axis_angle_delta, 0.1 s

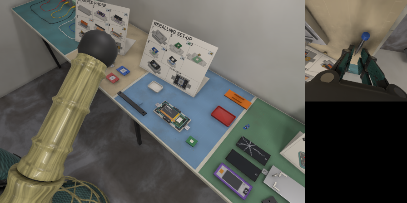R 837 246 30, 34 57 -74, -86 51 0, 22. Base. Camera 218 -550 856, 52 26 -81, 44 -90 -1

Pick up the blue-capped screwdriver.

position: 0.0 0.0 0.0; gripper: 2.2
base: 0.0 0.0 0.0
